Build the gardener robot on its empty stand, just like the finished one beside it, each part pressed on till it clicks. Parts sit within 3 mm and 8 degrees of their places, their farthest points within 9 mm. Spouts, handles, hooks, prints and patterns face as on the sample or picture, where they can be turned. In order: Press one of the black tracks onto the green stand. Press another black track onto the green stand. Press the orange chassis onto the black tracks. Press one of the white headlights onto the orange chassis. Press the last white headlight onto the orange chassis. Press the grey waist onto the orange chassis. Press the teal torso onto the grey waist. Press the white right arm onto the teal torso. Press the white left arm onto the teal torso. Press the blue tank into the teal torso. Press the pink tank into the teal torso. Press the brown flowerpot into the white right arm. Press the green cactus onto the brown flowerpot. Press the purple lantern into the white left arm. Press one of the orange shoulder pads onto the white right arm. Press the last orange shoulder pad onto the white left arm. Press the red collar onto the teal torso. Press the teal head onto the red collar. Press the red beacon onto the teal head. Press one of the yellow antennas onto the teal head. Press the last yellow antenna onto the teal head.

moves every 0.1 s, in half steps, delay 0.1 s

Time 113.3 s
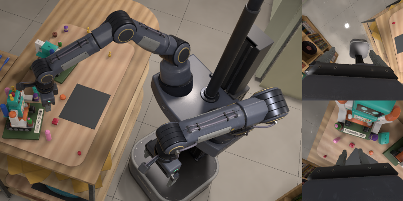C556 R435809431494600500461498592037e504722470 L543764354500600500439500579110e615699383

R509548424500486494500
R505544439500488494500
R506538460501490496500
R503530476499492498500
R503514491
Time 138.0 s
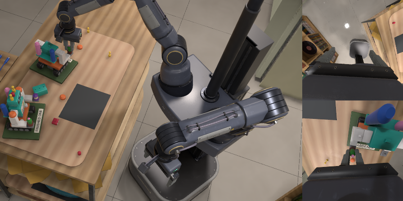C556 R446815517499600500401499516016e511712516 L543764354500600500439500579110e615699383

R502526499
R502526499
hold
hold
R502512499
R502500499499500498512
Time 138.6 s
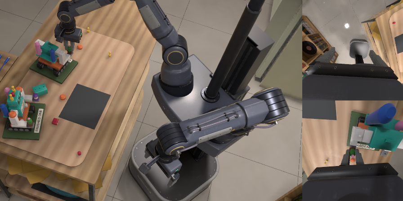C556 R446815517499600500401499516016e511713516 L543764354500600500439500579110e615699383

R502500499
R502500499
hold
R504492501
R503474501
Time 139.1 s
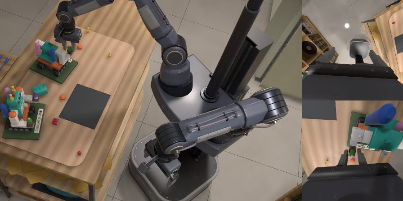C556 R446815517500600499401500516028e511713516 L543764354500600500439500579110e615700383

R501456504500500500510
R497446522
R491450549500502500500
R484478579
R478510600500504500500
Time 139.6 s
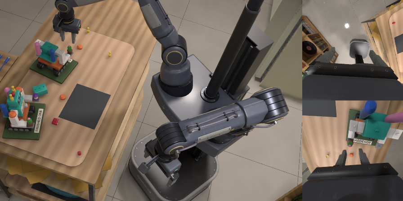C556 R444805526500600499401500517038e514711518 L543764354500600500439500579110e615699383

R476536609500504500500
R476544609501504502500
R478548602501506502500
R478552602
R478556600500504500500
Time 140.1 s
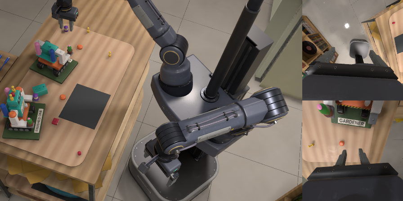C556 R438815550500600499402500521038e506721525 L543764354500600500439500579110e615699383

R478558595500506500500
R482556580
R487550563503504501500
R493540542503504501500
R498532526
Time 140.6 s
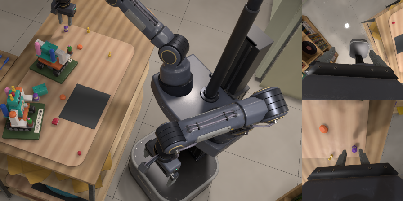C556 R433829571500600499403500525038e497740535 L543764354500600500439500579110e615699383

R499518511501502502500
hold
hold
hold
hold
R504506499
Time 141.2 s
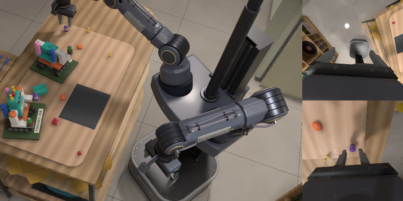C556 R433833573499600500403500526038e496745537 L543764354500600500439500579110e615699383

R504514499
R502524499
R503528501
R502532499
R504530499
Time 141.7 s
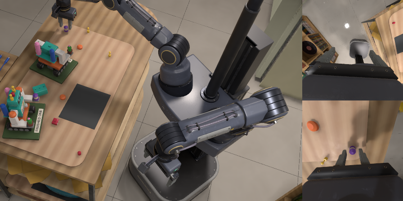C556 R433838573500600500403500526038e495747538 L543764354500600500439500579110e615699383

R502524499
R502514499
hold
hold
R502496499500500500462
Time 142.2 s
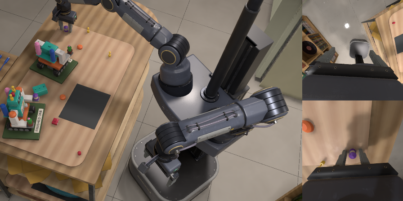C556 R433843573500600500403500526038e494750538 L543764354500600500439500579110e615699383

hold
hold
hold
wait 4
R503480495
R498462488500502500500
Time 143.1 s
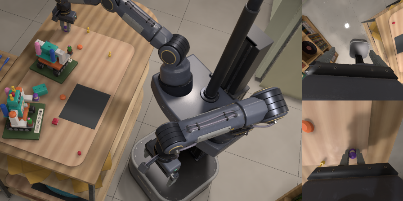C556 R432843573500600500403500526021e494751538 L543764354500600500439500579110e615699383

R491448467500504500500
R485444446500506500500
R478440427500506500500
R476442420500508500500
R472444413500508500500
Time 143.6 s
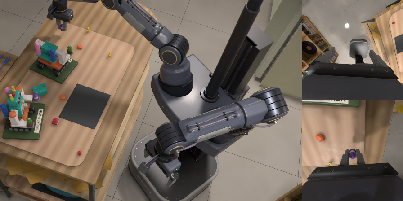C556 R429831563500600500404500529021e495742532 L543764354500600500439500579110e615699383

R472446413500508500500
R472450413500508500500
R473458416500510500500
R477466423500508500500
R481476437500508500500
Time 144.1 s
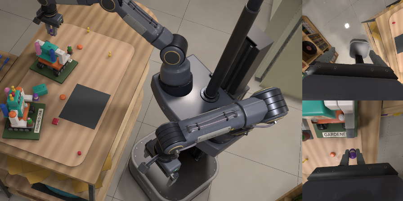C556 R421818541500600500407500537021e493735521 L543764354500600500439500579110e615699383

R486490452498506501500
R492500469498504501500
R498504486
hold
hold
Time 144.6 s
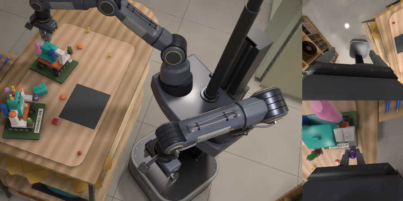C556 R417816530500600499409500541021e492735516 L543764354500600500439500579110e615699383

R504498499
hold
R504502499
R503508501
R503512501
R503510501
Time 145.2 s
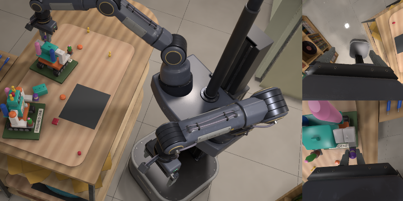C556 R417818530500600499409500541021e491736516 L543764354500600500439500579110e615699383

R503508501
R504508499
hold
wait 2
R502508499
R502518499
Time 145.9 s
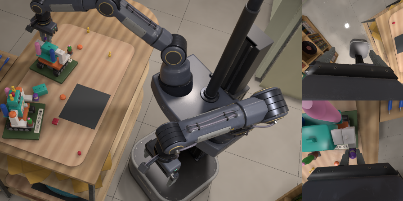C556 R418820530499600499409500541021e491737516 L543764354500600500439500579110e615699383

R504526499
R504532501
R504532501
hold
hold
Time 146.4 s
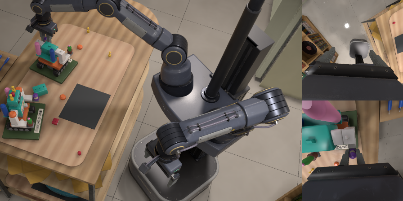C556 R417820530499600499409499541021e491738516 L543764354500600500439500579110e615699383

hold
R504516501
R504502501501500497511
R504500501
R504500501500500500500
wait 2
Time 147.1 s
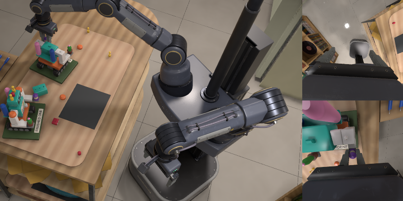C556 R417820530499600500409500541021e491737516 L542764354500600500439500579110e615700383

hold
R502492499
R502476499
R504454501500500500512
R516436505
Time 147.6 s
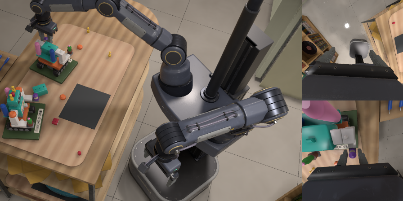C556 R417818530500600499409500541039e492736516 L542764354500600500439500579110e615699383

R533434512500498500500
R563472526500494500500
R585516535500492500500
R595552541500492500500
R588562537500490500500
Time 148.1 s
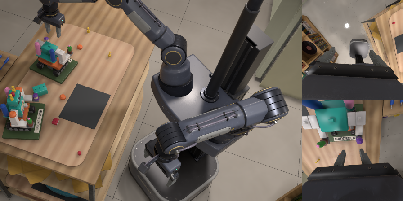C556 R429811535500600500408500538044e500724519 L543764354500600500439500579110e615699383

R583570534500490500500
R578574533500490500500
R566566529500490500500
R556560522500490500500
R538548513500492500500
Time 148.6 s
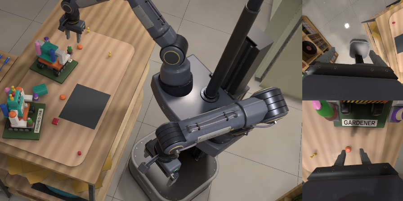C556 R450830544499600499404500529044e507721526 L543764354500600500439500579110e615699383

R524536509
R512518505502498499500
hold
hold
hold
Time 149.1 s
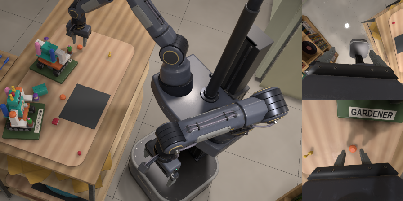C556 R454837546500600500404500526044e506722527 L543764354500600500439500579110e615699383

R500504500e492504494
R502514499
R502522499
R503524501
R502518499
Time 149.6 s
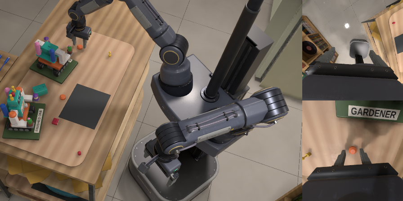C556 R454841546500600500404500526044e503725527 L543764354500600500439500579110e615699383

R504514499
hold
hold
hold
R502498499498500501460
R502498499498500501460
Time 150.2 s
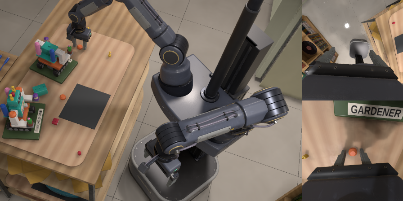C556 R454843546500600500404500526044e503726527 L543764354500600500439500579110e615699383

R502498499500500500460
hold
hold
R503498501500500500469
hold
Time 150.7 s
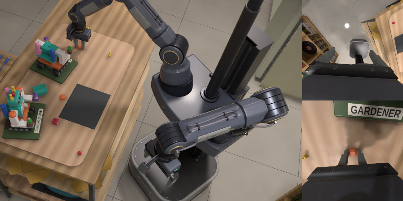C556 R454843546500600500404500526027e502726527 L543764354500600500439500579110e615699383

hold
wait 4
R502478499
R501454497
R499428490501502502500
R498414482500504500500
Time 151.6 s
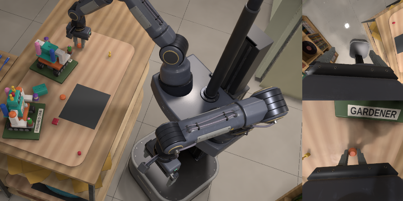C556 R453837546500600500404500526027e506721526 L543764354500600500439500579110e615699383

R492402469500506500500
R486400456500508500500
R481404441500508500500
R480412431499508498500
R477422421500508500500
